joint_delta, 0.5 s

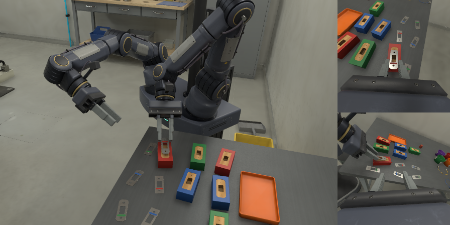R joints -33 77 -20 24 58 92 61, 525 245 142, -41 73 -55, 66 66 37, 50. L joints 6 14 20 138 90 -64 134, 376 309 56, 41 59 -70, 82 -57 0, 24. Torso joints 442. Camera 857 903 578, -55 -67 -49, -79 61 5

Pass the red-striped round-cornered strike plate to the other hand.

L517517483493463515510497
